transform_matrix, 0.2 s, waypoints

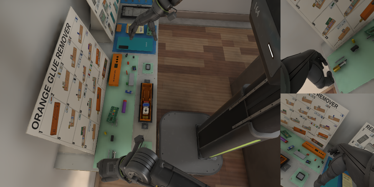R 376 -227 144, 0 21 -98, 100 0 0, 81, tips 13 -10 103, 18 89 104, 3 90 105, -11 90 102, -24 88 86. L 452 252 29, 0 0 -100, -100 -7 0, 10, tips 14 -24 91, 15 -56 92, 5 -37 62, -8 -34 56, -18 -32 50. Base. Camera 369 298 687, 1 -45 -89, -100 -6 2
right matrix: 0.005 1.000 0.001 0.376 0.978 -0.005 0.209 -0.227 0.209 0.000 -0.978 0.144; gripper: 0.081; thumb: 0.013 -0.010 0.103; index: 0.018 0.089 0.104; middle: 0.003 0.090 0.105; ring: -0.011 0.090 0.102; little: -0.024 0.088 0.086
left matrix: 0.068 -0.998 0.001 0.452 -0.998 -0.068 0.004 0.252 -0.003 -0.002 -1.000 0.029; gripper: 0.010; thumb: 0.014 -0.024 0.091; index: 0.015 -0.056 0.092; middle: 0.005 -0.037 0.062; ring: -0.008 -0.034 0.056; little: -0.018 -0.032 0.050
base: 0.000 0.000 0.000

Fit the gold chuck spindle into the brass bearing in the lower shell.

right matrix: 0.004 1.000 0.003 0.376 0.978 -0.005 0.209 -0.227 0.209 0.002 -0.978 0.144
left matrix: 0.051 -0.999 0.000 0.453 -0.999 -0.051 0.004 0.244 -0.004 -0.001 -1.000 0.026; index: 0.015 -0.055 0.092; middle: 0.005 -0.037 0.063; ring: -0.008 -0.034 0.055
